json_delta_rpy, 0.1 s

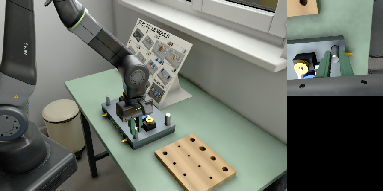R 322 -265 64, 1 0 -100, -91 41 -1, 15. Camera -166 -630 611, 69 47 -56, 56 -83 0

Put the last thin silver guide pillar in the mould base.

{"arm": {"position": {"x": -0.2, "y": 0.3, "z": -0.1}, "grip": 0.27}}
